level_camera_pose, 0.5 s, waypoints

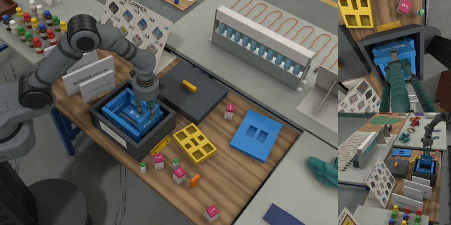R -71 1156 839, 0 100 0, -19 0 -98, 31. Base. Camera 1345, 1 81 59, 100 -2 0
R482789460500600500481500402031 B500500500

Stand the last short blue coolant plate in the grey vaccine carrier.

R482804460500600500479500402023
